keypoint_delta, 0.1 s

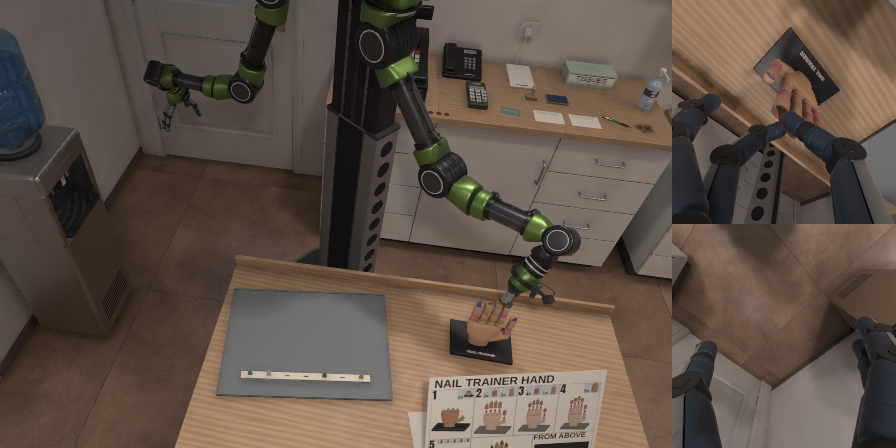R -529 1213 1739, 0 100 0, -72 0 -69, 126, tips 0 -75 146, 12 74 147, -12 74 147. L 534 1101 827, 3 99 11, -85 8 -52, 24, tips 0 6 144, 12 -66 147, -12 -4 144. Base. Camera 2182, 4 71 70, 100 -6 0

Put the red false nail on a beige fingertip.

R500500500500500500500500500 L500504500513498508487501493t500498499i500500500m500504498 B500500500
